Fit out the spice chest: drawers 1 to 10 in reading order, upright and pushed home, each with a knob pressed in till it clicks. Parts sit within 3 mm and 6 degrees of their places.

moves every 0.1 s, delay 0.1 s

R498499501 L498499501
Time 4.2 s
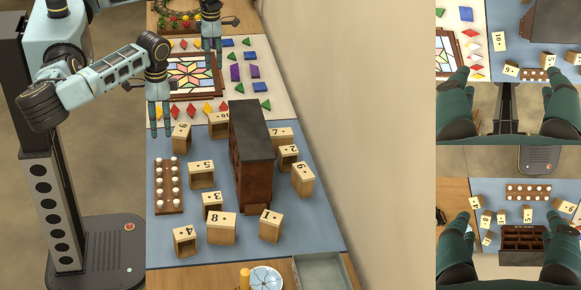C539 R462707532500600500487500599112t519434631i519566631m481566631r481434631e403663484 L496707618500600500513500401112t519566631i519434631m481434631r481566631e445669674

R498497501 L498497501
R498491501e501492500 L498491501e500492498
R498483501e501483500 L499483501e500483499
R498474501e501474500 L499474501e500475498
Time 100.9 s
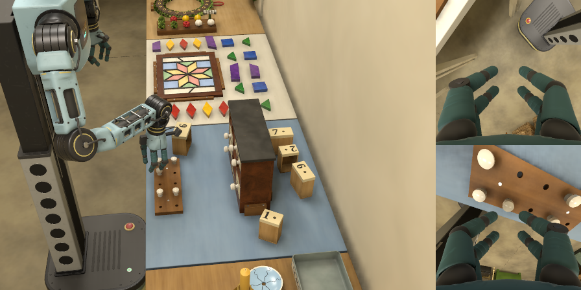C539 R447783570486599492548500412031t519477631i519523631m481524631r481477631e405718517 L377767714508599494438500421030t519523631i519477631m481477631r481523631e366637730

hold
R500500500
hold
R500505500
R500513500
R500518499
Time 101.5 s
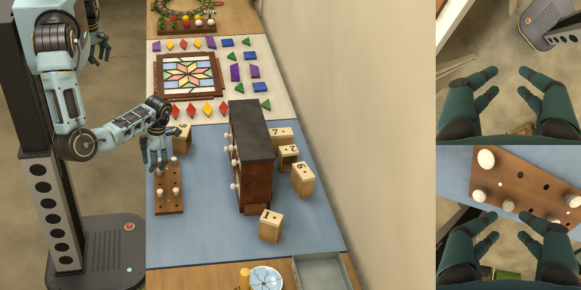C539 R447783570486599493548500412031t519477631i519523631m481524631r481477631e405718517 L377767714508599494438500421030t519523631i519477631m481477631r481523631e366637730

R500518499
R500513499t500509500i500495500m500494500r500505500
R500508499
Rt500505500i500495500m500494500r500505500
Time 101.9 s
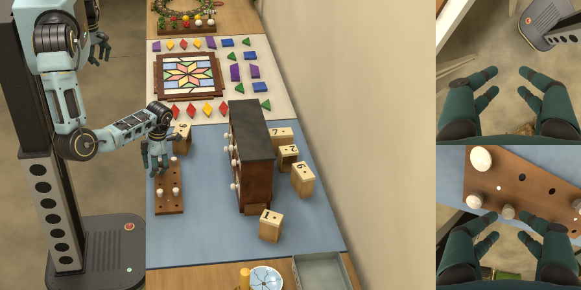C539 R447789570486599492548500412028t519479631i519522631m481523631r481478631e405719519 L377767714508599494438500421030t519523631i519477631m481477631r481523631e366637730

Rt500503500i500495500m500494500r500505500
R499501499t500499500i500495500r500505500
Rt500510496i500485494m500485494r500514494
Rt500520491i500472486m500473485r500526486
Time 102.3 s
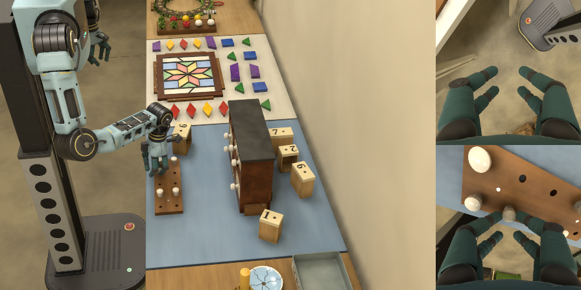C539 R447790570486599493548500412018t519484631i519518632m481515631r481484631e404719519 L377767714508599494438500421030t519523631i519477631m481477631r481523631e366637730

Rt500523489i500469482m500472482r500528483
Rt500520491i500472485m500483489r500517490
Rt500517492i500474486m500486491r500515492
R500497499t500515493i500476488m500488493r500512493
R500491499t500514494i500477489m500489494r500511494
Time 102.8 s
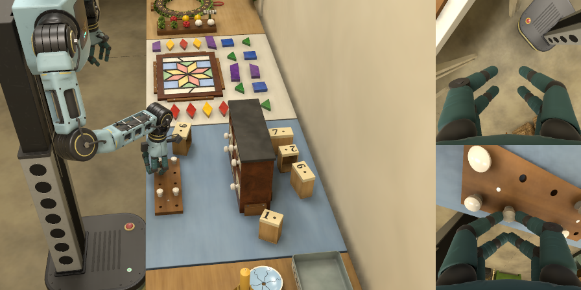C539 R447790570486599493548500412014t519486630i519516631m481505627r481494627e404719519 L377767714508599494438500421030t519523631i519477631m481477631r481523631e366637730

R500484499i500478489
R499477499m500489494
R501471504501493499500r500511495
R506465512504482498500
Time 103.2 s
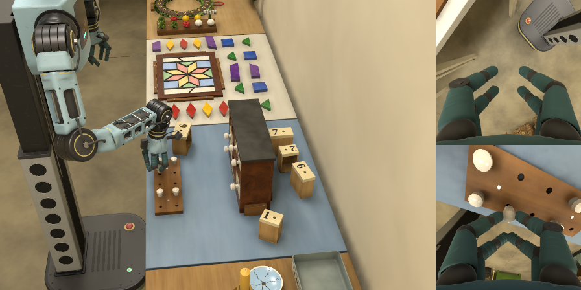C539 R447785570486599493548500412015t519486630i519517631m481505627r481494627e404719518 L377767714508599494438500421030t519523631i519477631m481477631r481523631e366637730

R515461524507470497500
R524461537508460495500e536497511
R532463549505454495500
R537467556500450496500
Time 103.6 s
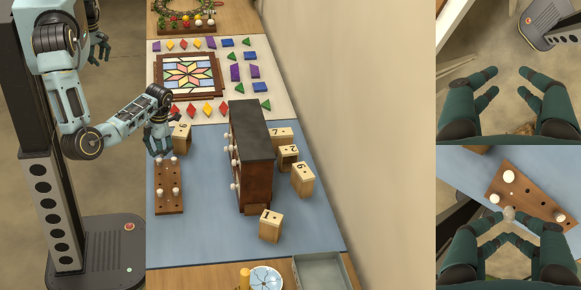C539 R452773577492600496572503431015t519486630i519517631m481505627r481494627e411718518 L377767713508599494438500421030t519523631i519477631m481477631r481523631e366637730

R536475558495450499500
R532485554492453500500
R524495543492462500500i500478490m500490495r500510495
R515503527495473500500
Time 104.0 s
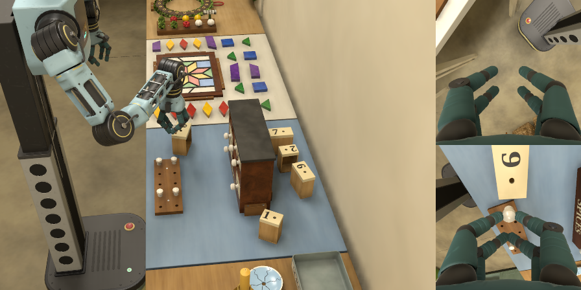C539 R464764596498599489598500482015t519486630i519517631m481505627r481494627e430716535 L377767714508599494438500421030t519523631i519477631m481477631r481523631e366637730

R507506513498484500500
hold
hold
hold
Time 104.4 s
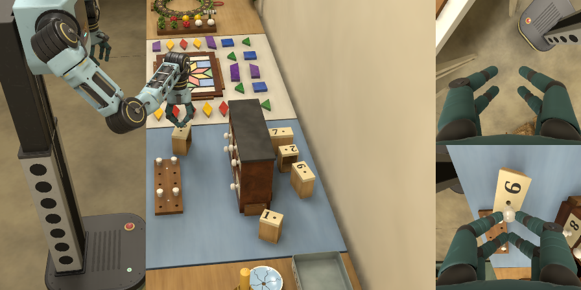C539 R469765604501599484600500508015t519486630i519517631m481505627r481494627e436714543 L377767714508599494438500421030t519523631i519477631m481477631r481523631e366637730

hold
R499504500
R498508501501501499500
R498510500t500513495i500479490m500490495
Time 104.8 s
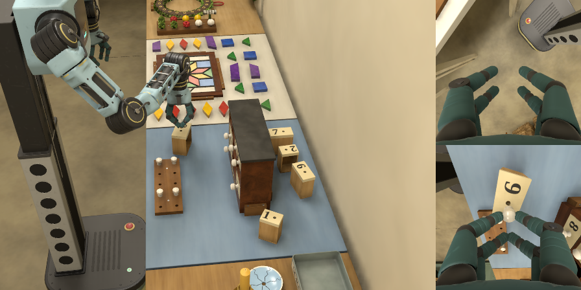C539 R469765604501599484600500508015t519486630i519517631m481505627r481494627e436714543 L377767714508599494438500421030t519523631i519477631m481477631r481523631e366637730

R499509499
R499509499
R499509499
R499507499m500491495
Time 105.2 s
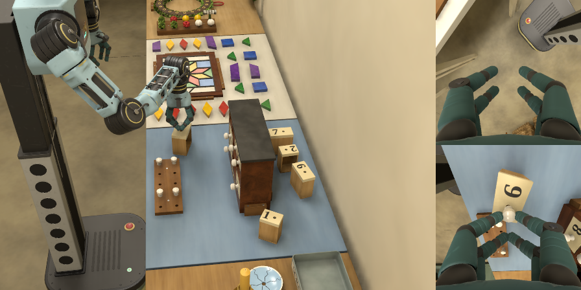C539 R469769604502599485600499507015t519486630i519517631m481505627r481494627e435714544 L377767714508599494438500421030t519523631i519477631m481477631r481523631e366637730

Rr500509496
Ri500480491
hold
hold
R499503498
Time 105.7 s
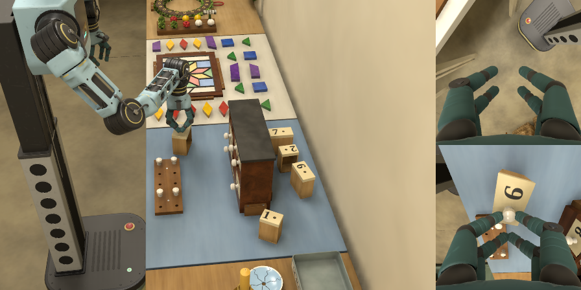C539 R468771604502599485600499507015t518486630i519517631m481505627r481494627e434715544 L377767714508599494438500421030t519523631i519477631m481477631r481523631e366637730

R498506498
R498508498
R498511498
R499511498i500478491m500490495r500510495
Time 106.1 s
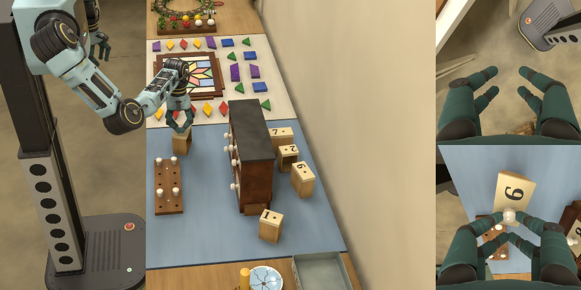C539 R468771604502599485600499507014t518486630i519517630m481505627r481494627e434715544 L377767714508599494438500421030t519523631i519477631m481477631r481523631e366637730

R499511498499499501500t500514494i500477489m500488493r500512493
Rt500515493i500474488m500486492r500514492
R499509498t500516493i500473487m500485491r500515491
R500503498t500518492i500469484m500481488r500518489
R500496498t501520490i500466481m500478485r500521486
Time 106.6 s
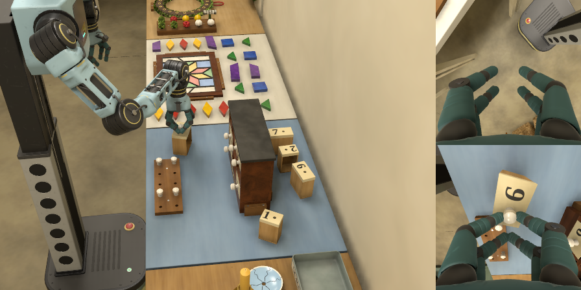C539 R468772604502599486600499508014t518487629i519517630m481505627r481494627e434715543 L377767713508599494438500421030t519523631i519477631m481477631r481523631e366637730

R500486498t501521490i500465481r500522486
R499478498
R499479499
hold
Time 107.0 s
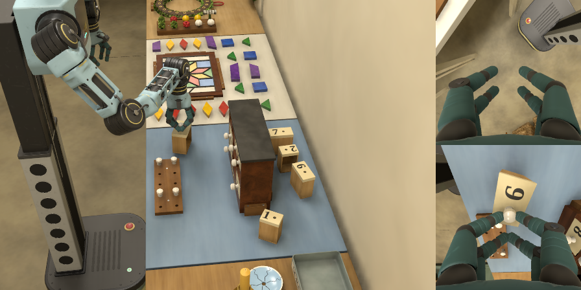C539 R469769604501599485600500508014t519487629i519517630m481505627r481494627e434715543 L377767714508599494438500421030t519523631i519477631m481477631r481523631e366637730

Rt499520490i500468482m500480487r500520487
Ri500469483m500481488r500519488
Rt500519491r500518489
hold
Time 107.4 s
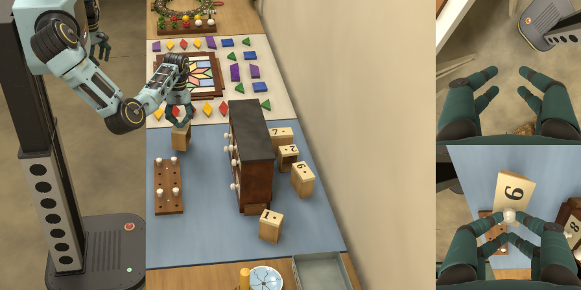C539 R468766604501599485600500508014t518487629i519517630m481505627r481494627e435714543 L377767714508599494438500421030t519523631i519477631m481477631r481523631e366637730

hold
Ri500470484m500482489
R499499498500500499500
R498494497500500495500
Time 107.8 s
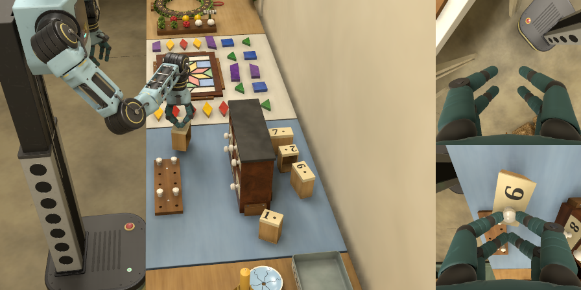C539 R468766604501599484600500508014t519487629i519517630m481505627r481494627e435714543 L377767714508599494438500421030t519523631i519477631m481477631r481523631e366637730

R497490494501500488500e499498486
R496490485500502478500
R495493475499503469500
R495497463498504463500
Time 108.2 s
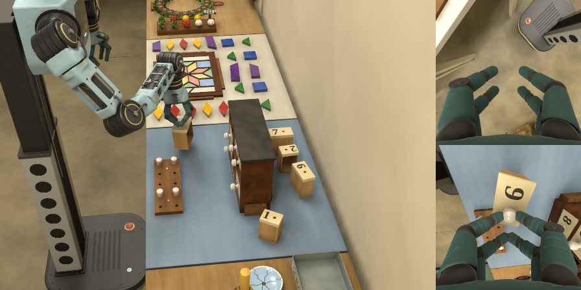C539 R468763602514598485599487507014t519487629i519517630m481505627r481494627e434714539 L377767714508599493438500421030t519523631i519477631m481477631r481523631e366637730

R496501454497504459500
R499505446496502458500
R503509442495498458500
R509514440494494459500e480485456
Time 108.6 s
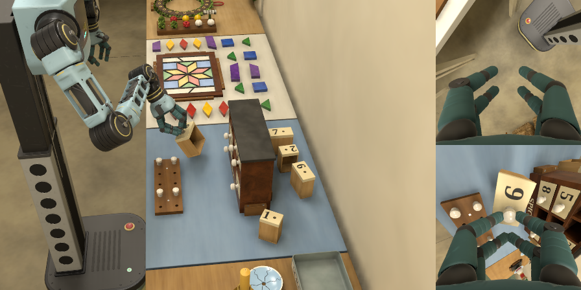C539 R468763588556581480583444504014t519487629i519517630m481505627r481494627e427713523 L377767713508599494438500421030t519523631i519477631m481477631r481523631e366637730

R514519440493491459500e483485465
R519524444493488459500e487490477
R521528449493487460500t500518491i501470484e490499492
R521528459493487465500i501470484
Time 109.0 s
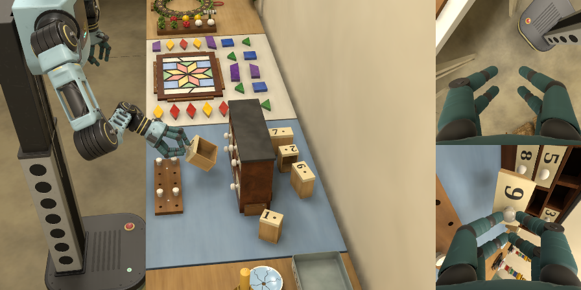C539 R474768568588543482546412515014t519487629i519517630m481505627r481494627e421709510 L377766713508599494438500421030t519523631i519477631m481477631r481523631e366637730

R520524470494490471500i501470484
R516517482496493480500t500519491i501470484
R511509491497496487500i501470484
R506504496i501470484
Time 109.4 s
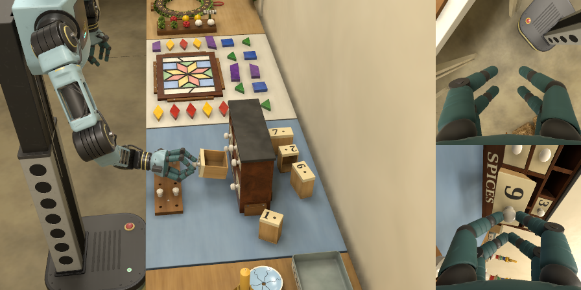C539 R481776557599507493508404525014t519487629i519517630m481505627r481494627e419712514 L377766713508599494438500421030t519523631i519477631m481477631r481523631e366637730

Ri502470484
R500500499500500499500i502470484
Ri502470484
Ri502470484
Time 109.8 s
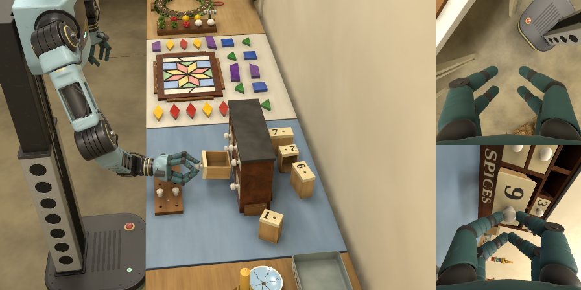C539 R483777556600501494503404526014t519487629i519517630m481505627r481494627e419713516 L377767713508599494438500421030t519523631i519477631m481477631r481523631e366637730

R500500499i502470484
R504500499i502470484
R509501499501501500500i502470484
R511501500i502470484
R511501500i502470484
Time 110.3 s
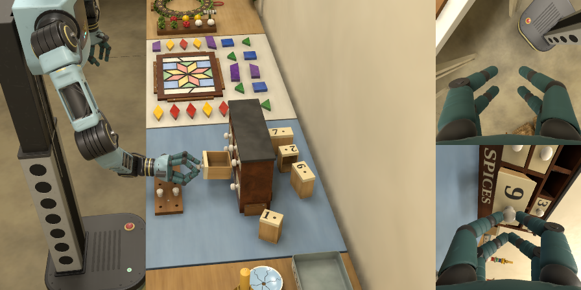C539 R484777556600501494503404526014t519487629i519517630m481505627r481494627e419714516 L377767713508599494438500421030t519523631i519477631m481477631r481523631e366637730

R511501500i502470484
R511501500500499499500i502470484
Ri502470484
R503500500i502470484
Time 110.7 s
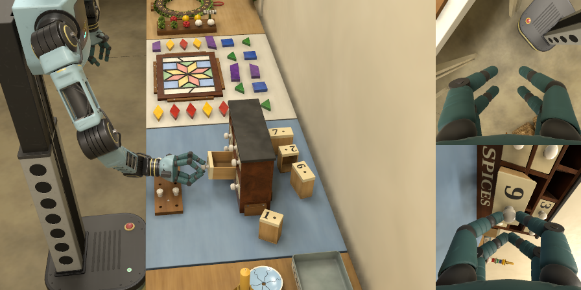C539 R488777556600501494503403526014t519487629i519517630m481505627r481494627e421714518 L377767713508599494438500421030t519523631i519477631m481477631r481523631e366637730

Ri502470484
Ri502470484
Ri502470484
R500500499i502470484
R506501500501500499500i503470484
R514503502501500498500i503470484
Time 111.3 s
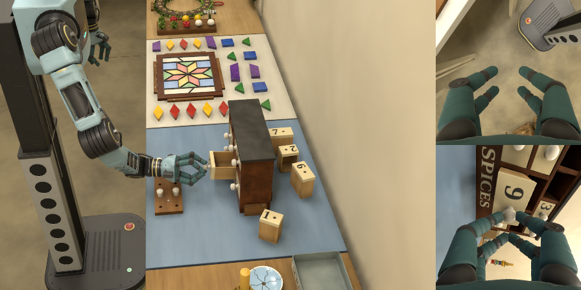C539 R489777556600501495502403526014t519487629i519517630m481505627r481494627e421714518 L377767713508599494438500421030t519523631i519477631m481477631r481523631e366637730

R524505503501499497500i503470484
R531507503500499497500i503470484
R535506503500499497500i503470484
R535504503i503470484
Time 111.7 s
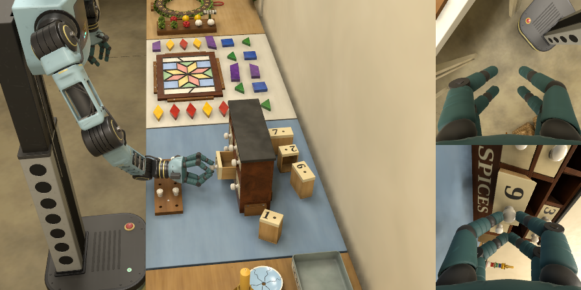C539 R496779557600497495499403525014t519487629i519517630m481505627r481494627e423716524 L377767713508599494438500421030t519523631i519477631m481477631r481523631e366637730

R529501502i503470484
R522500501t500515493i502475488m500486491r500514492
R515499500t500506498i501490497m500494497r500506497
R509500501t500499500i500501500m500501500r500499500
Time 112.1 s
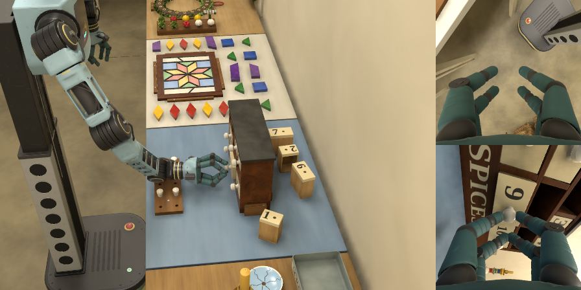C539 R507780558600495496497403525014t519487629i519517630m481505627r481494627e426717531 L377767714508599494438500421030t519523631i519477631m481477631r481523631e366637730

Rt500497500i500503500m500503500r500497500
R502499500t500496500i500505500m500504500r500496500
Rt500493500i500507500m500511502r500490502
Rt500492501i500504500m500513503r500488503
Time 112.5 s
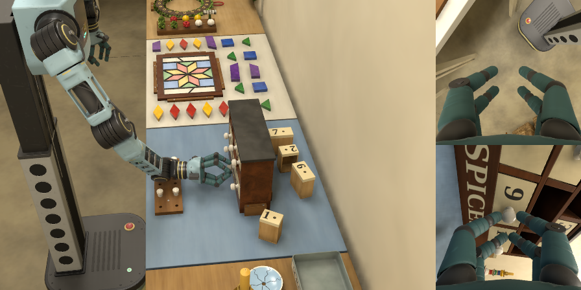C539 R510780559600496496497403525021t519483630i519520630m481508627r481491627e427717533 L377767713508599494438500421030t519523631i519477631m481477631r481523631e366637730

Rt500495501i500501500m500512503r500489503
Rt500499501r500493502
R494500498m500504501r500496501
R488500497r500497501
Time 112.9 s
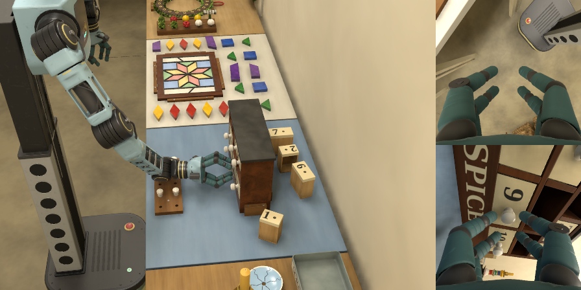C539 R510780559600496496497403525031t519476631i519524631m481521630r481479630e427717533 L377767714508599494438500421030t519523631i519477631m481477631r481523631e366637730

R481500497m500502501
R477500496501500500500e496498486
R476498497505499503500e497494478
R477495498510498507500i500500501
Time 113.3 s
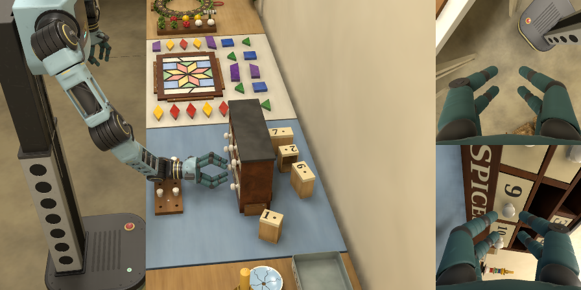C539 R505780558600496496498403525030t519477631i519523630m481523631r481477631e425717529 L377767714508599494438500421030t519523631i519477631m481477631r481523631e366637730

R473491500516495513500
R467488502521492518500
R458485506524489524500
R449484509526488529500
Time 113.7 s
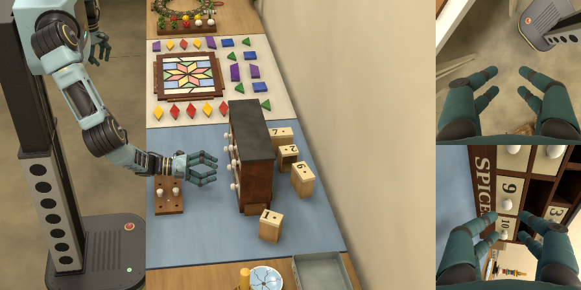C539 R496778558599510501510401509030t519477631i519523631m481524631r481477631e424711516 L377767714508599494438500421030t519523631i519477631m481477631r481523631e366637730

R442485513525488534500
R437487517522489537500e488454457
R434489520517491539500e490458467
R433492522512494540500e493465476
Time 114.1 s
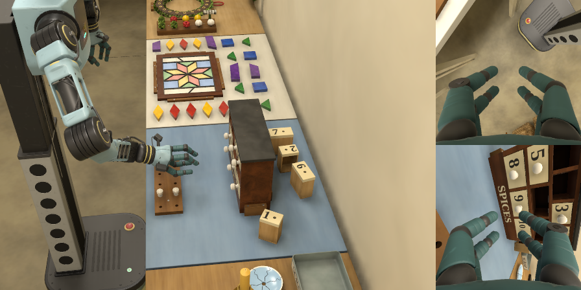C539 R477774563587544521547413485030t519477631i519523631m481524631r481477631e419697498 L377766713508599494438500421030t519523631i519477631m481477631r481523631e366637730

R434495523507497539500e497476485
R436497524502499538500
R436499525497502537500
R433500527493506537500
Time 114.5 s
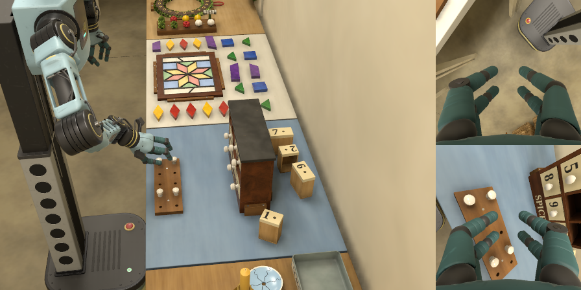C539 R454773570558576530581445480030t519477631i519523631m481524631r481477631e418687492 L377767713508599494438500421030t519523631i519477631m481477631r481523631e366637730

R430503529488510536500e523531530
R427504531483514536500e526544546
R427505533479518533500
R428506535475522530500
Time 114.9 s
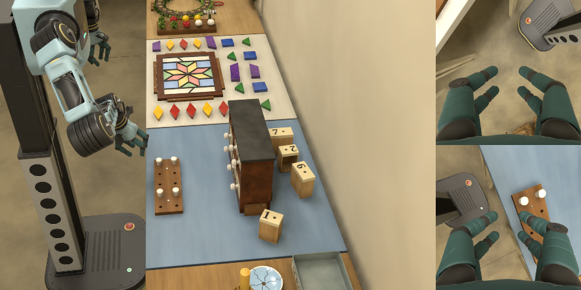C539 R430774580524596516595480474030t519477631i519523631m481524631r481477631e424696500 L377766713508599494438500421030t519523631i519477631m481477631r481523631e366637730

R436507534475525525500
R445507531476525520500
R461507523482521514500e487530551
R476507514488515509500e491517532
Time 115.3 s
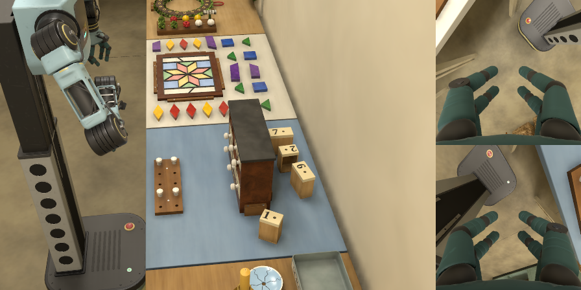C539 R407777590493599485587499451030t519477631i519523631m481524631r481477631e425715524 L377767714508599494438500421030t519523631i519477631m481477631r481523631e366637730

R489505506495509505500
hold
R498501499500501501500
hold
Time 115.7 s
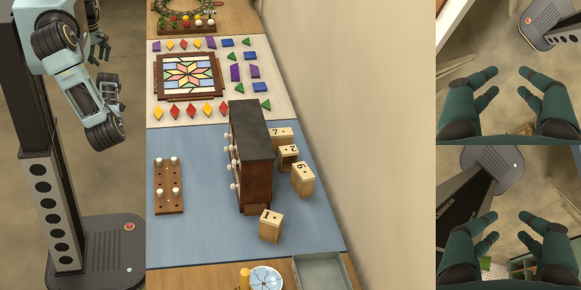C539 R400779594482596477579500439030t519477631i519523631m481524631r481477631e422719531 L377767714508599494438500421030t519523631i519477631m481477631r481523631e366637730

hold
hold
hold
R501500499
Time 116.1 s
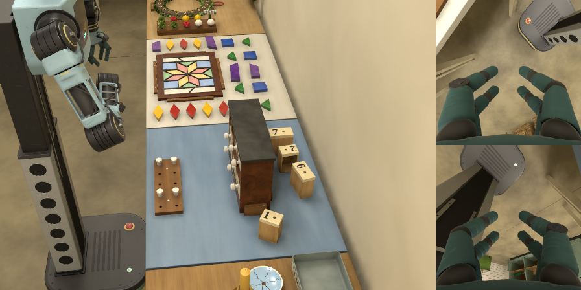C539 R400779594482596477579500439030t519477631i519523631m481524631r481477631e422719532 L377767714508599494438500421030t519523631i519477631m481477631r481523631e366637730

R501501499
R501501499
hold
hold
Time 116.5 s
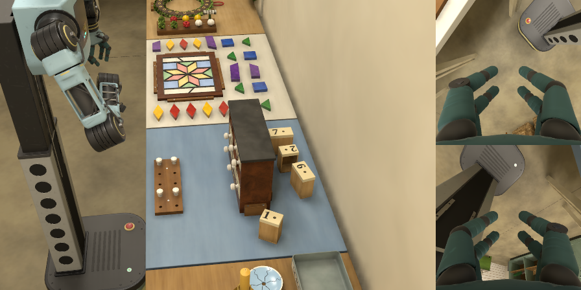C539 R400779594482596477579500439030t519477631i519523631m481524631r481477631e422719532 L377767714508599494438500421030t519523631i519477631m481477631r481523631e366637730

hold
B500494500
B501482499
B501468499
B501455498
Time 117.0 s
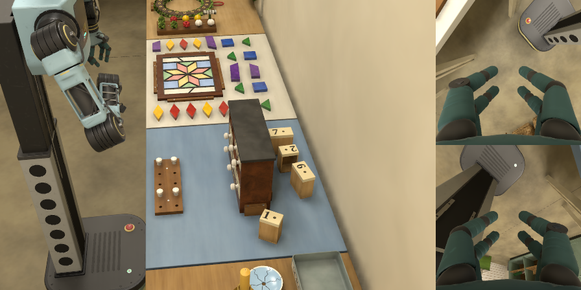C539 R401779592482595476579500439030t519477631i519523631m481524631r481477631e423719528 L377767712508599493438499421030t519523631i519477631m481477631r481523631e366637727

B501446498
B502440497
B502438497
B502439497
